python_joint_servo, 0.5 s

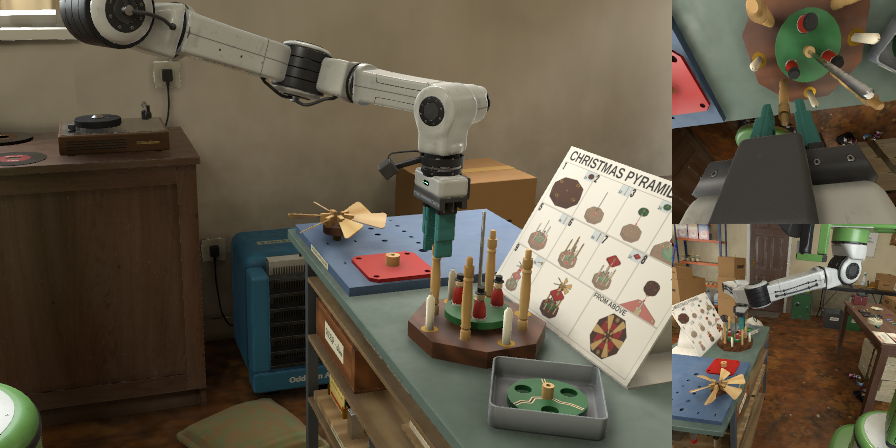R joints -45 72 91 82 -73 -87 -60, 846 0 149, 0 -1 -100, 39 -92 1, 30. Torso joints 437. Base. Camera 752 -1243 571, -5 95 -30, 100 6 1
arm.servo_j([-0.791, 1.259, 1.589, 1.434, -1.273, -1.510, -1.052])
arm.gripper.move(0.030)
torso.move(0.437)
base.move(0.000, 0.000, 0.000)

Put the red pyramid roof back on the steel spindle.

arm.servo_j([-0.891, 1.341, 1.550, 1.525, -1.343, -1.581, -1.086])
